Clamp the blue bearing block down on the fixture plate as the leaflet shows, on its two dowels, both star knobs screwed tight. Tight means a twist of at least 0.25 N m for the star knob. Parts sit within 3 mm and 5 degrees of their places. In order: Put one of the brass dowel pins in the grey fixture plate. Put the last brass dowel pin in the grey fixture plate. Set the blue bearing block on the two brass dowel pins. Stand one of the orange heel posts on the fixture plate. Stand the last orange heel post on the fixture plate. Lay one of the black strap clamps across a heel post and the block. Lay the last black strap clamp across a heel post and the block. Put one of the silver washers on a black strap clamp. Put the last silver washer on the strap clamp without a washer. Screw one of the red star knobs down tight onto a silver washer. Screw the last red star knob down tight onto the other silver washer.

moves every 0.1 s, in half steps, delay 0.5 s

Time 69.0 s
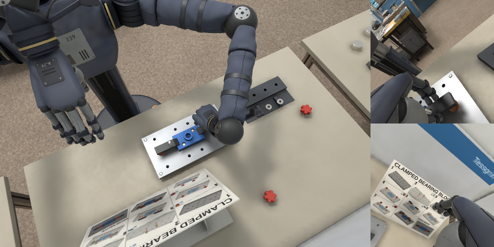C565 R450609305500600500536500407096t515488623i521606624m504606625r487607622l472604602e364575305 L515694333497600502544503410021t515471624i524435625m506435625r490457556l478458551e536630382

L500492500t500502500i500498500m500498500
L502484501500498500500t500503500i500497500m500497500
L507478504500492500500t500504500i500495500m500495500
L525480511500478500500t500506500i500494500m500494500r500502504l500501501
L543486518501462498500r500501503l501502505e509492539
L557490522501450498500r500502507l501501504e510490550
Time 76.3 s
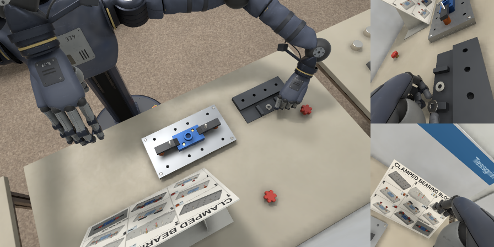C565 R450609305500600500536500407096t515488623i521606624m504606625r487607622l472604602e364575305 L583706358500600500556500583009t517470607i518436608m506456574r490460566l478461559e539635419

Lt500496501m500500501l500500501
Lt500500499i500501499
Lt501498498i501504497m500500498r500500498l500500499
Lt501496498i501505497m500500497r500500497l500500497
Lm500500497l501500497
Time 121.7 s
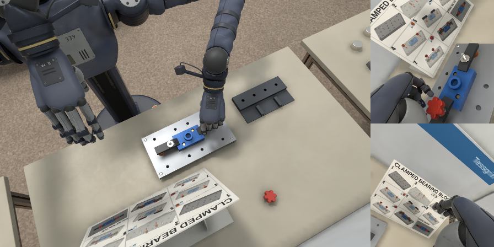C565 R450609305500600500536500407096t515488623i521606624m504606625r487607622l472604602e364575305 L511688331500600500512500599034t515487624i515420625m506457574r490460566l478461560e536629432

Lt500496500i500505500
Lt500496500i500505500
Lt500496500i500505500
Lt500495500i500501500
Lt500495500
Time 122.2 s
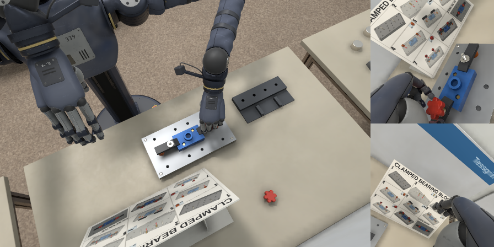C565 R450609305500600500536500407096t515488623i521606624m504606625r487607622l472604602e364575305 L511688331500600500512500599023t515480625i515428626m506457574r490460566l478461560e536630432

Lt500499499i500504499
Lt500490498i501514497m500500499r500500498l501500498
L500500500t501483495i502521494m500500497r500500497
Lt502482495i503521494l501500497
L500500503500514500500t502486496i503517495m500500497r500500497
L500500503500536500500m500500497r500500497l501500497
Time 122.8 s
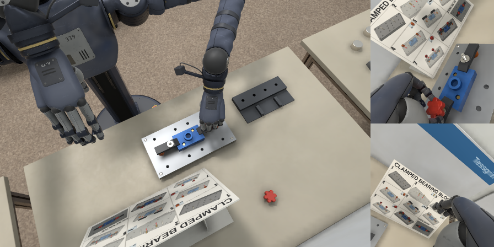C565 R450609305500600500536500407096t515488623i521606624m504606625r487607622l472604602e364575305 L511688331500600500512500599017t515475624i515430626m506457574r490460566l478461560e536630432

L499500502500548500500t501485496i503518495m500500497r500500497
L499500502500554500500t499482495i503522493m500500497r500500497l500500498
L499500502500556500500t499478493i504525491m500500497r500500497l500500498
L499498502500556500500t500475491i505528489m500500497l500500498
L499498502500546500500t500472490i506531488m500500497r500499498l500499498
L499498502500532500500t500469488i506534486
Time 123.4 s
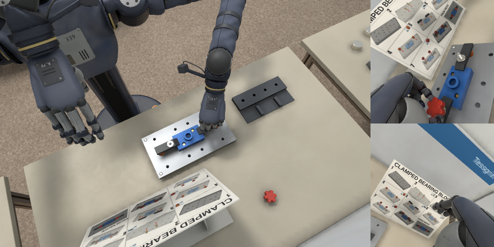C565 R450609305500600500536500407096t515488623i521606624m504606625r487607622l472604602e364575305 L512688331500600500529500596014t517473624i515432625m506456569r490460562l479461556e536630431

L496498502500522500500m500499498r499499499l500499499
L497498503500520500500i506533486r499499499l500499499
L497500503501520498500t499469488m500499499
L497500503501518498500
L497498503502518501500r500499499l500499499
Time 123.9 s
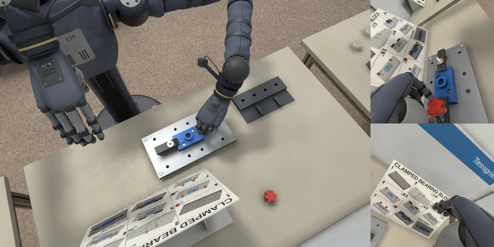C565 R450609305500600500536500407096t515488623i521606624m504606625r487607622l472604602e364575305 L512688331500600500569500572014t518473624i514433625m507456565r491460558l479460553e538633425

L497500503502520501500
L497500503500520500500
L497498503501520498500
L499498502500496500500
Lt497469488r500499500
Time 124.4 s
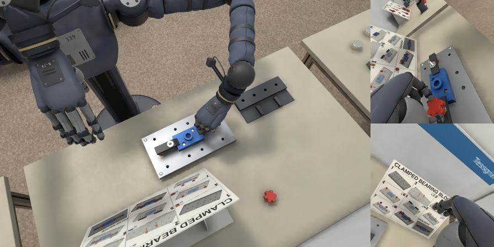C565 R450609305500600500536500407096t515488623i521606624m504606625r487607622l472604602e364575305 L512688331500600500581500559014t518473624i515433625m507455563r490459557l478459552e538635421

hold
hold
hold
Lt498478492i504524491
L499496502t499493498i501507498
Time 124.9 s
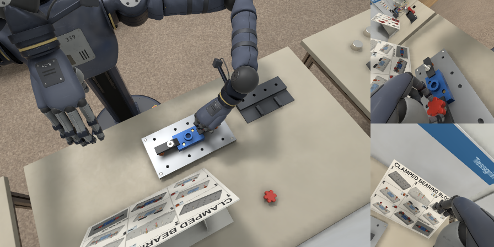C565 R450609304500600500536500407096t515488623i521606624m504606625r487607622l472604602e364575305 L512688331499600500585501553014t517473624i515433625m507455563r490458556l478458551e538636420

L499494502t500501500i500499500
L499490502t500502500i500498500
L500480500t500503500i500497500
L504474495500498500500t500505500i501497500m500500501
L517478480500488500500t499510500i500491500m500501505r500502504l500501501
L531488460500478500500i500493500m500500506r500501504l501502505
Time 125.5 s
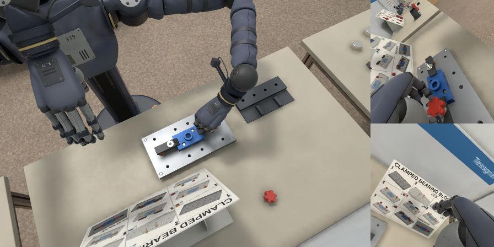C565 R450609305500600500536500407096t515488623i521606624m504606625r487607622l472604602e364575305 L512688331500600500585501553016t517474624i515431626m507455563r490457556l478458551e538636420

L550500440500466500500t499505500m500500506r500502507l501503505
L563508425500458500500m500500506l501502505
L567512420501454498500t499500500m500501505r500501505l500500503
L565516419501452498500r500500502l500500503
L567518420500452497500r500500502e498510449
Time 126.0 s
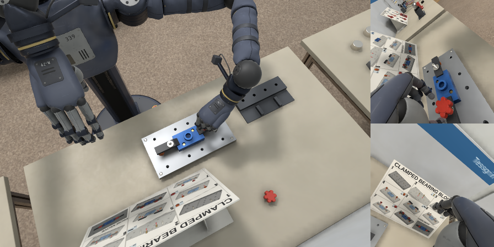C565 R450609305500600500536500407096t515488623i521606624m504606625r487607622l472604602e364575305 L515683327500600499580501560029t516483624i515423626m507456567r490459559l478459552e539636417

L568518419498454499500
L568520419498454499500l500500501
L567522420500452497500
L567522420500452497500
L565522422500454497500
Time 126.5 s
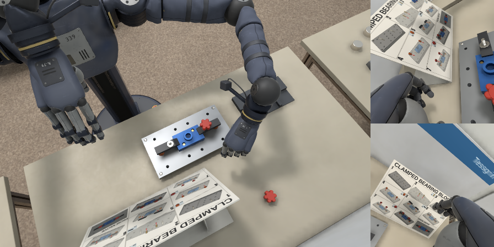C565 R450609305500600500536500407096t515488623i521606624m504606625r487607622l472604602e364575305 L533686305499600501547500588031t515485624i515422626m507457574r490460565l479461559e539641403

L556520433498462496500
L545516446498468496500
L531512463500478497500
L519506477498486499500
L509504489
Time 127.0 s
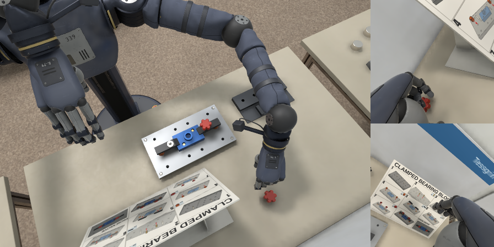C565 R450609305500600500535500407096t515488623i521606624m504606625r487607622l472604602e364575305 L552692283499600501505499600031t515485624i515422626m507457574r490460566l478461560e535645383

hold
L500500500
hold
L500502500
L501512498501498498500e500496497
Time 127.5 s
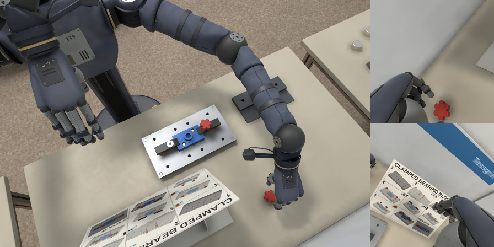C565 R450609305500600500536500407096t515488623i521606624m504606625r487607622l472604602e364575305 L560695274500600500486500599031t515485624i515422626m507457574r490460566l478461560e531645372

L503522497
L503526497
L498528499
L500522500
L500516503
hold
L500500500
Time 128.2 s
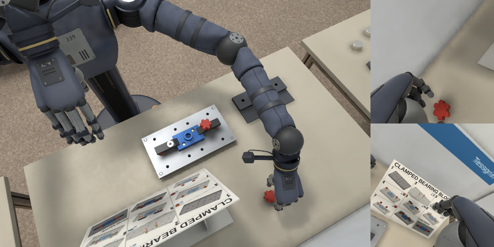C565 R450609305500600500536500407096t515488623i521606624m504606625r487607622l472604602e364576305 L560699273500600501485499599031t515485624i515422626m507457574r490460566l478461560e530646371

hold
hold
Lt500496500i500505500
Lt500488500i500512500
Li500513500
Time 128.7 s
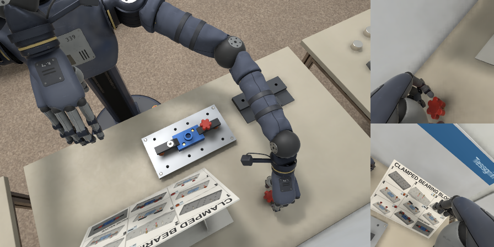C565 R450609305500600500536500407096t515488623i521606624m504606625r487607622l472604602e364575305 L561703274500600501485499599031t515485624i515422626m507457574r490460566l478461560e530648371

Lt500489500i500506500
Lt500501500i500503499
Lt500497499i501507498r500500499l501500499
Lt501493498i502513497m500500497r500500497l501500497
Lt501487497i502513497
L500498500m500500497r500500497l501500497
